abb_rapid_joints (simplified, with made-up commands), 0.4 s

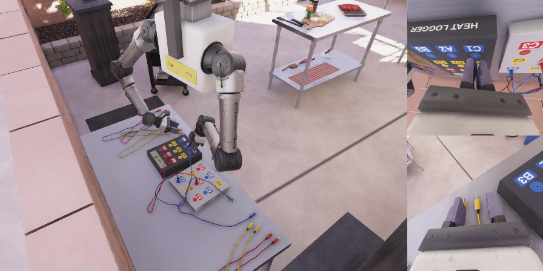R joints 18 48 -101 96 108 -44 55, 19 -175 53, -67 58 -45, 66 76 0, 44. L joints 24 24 -123 117 -19 -85 93, 84 43 91, 39 -22 -89, 48 87 0, 11. Torso joints 630. Base. Camera 768 846 1163, -50 -53 -68, -71 70 -2
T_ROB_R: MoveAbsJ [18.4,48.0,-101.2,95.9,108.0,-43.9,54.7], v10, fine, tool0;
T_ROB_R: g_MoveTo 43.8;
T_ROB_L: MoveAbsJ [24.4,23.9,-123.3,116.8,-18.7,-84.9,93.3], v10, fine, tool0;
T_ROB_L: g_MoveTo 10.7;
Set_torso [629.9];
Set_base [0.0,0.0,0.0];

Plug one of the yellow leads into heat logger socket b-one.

T_ROB_R: MoveAbsJ [17.3,46.2,-101.5,93.0,109.8,-42.6,52.6], v50, fine, tool0;
T_ROB_R: g_MoveTo 21.8;
T_ROB_L: MoveAbsJ [24.2,23.7,-123.2,115.4,-18.9,-83.8,93.6], v20, fine, tool0;
T_ROB_L: g_MoveTo 0.0;
Set_torso [628.6];
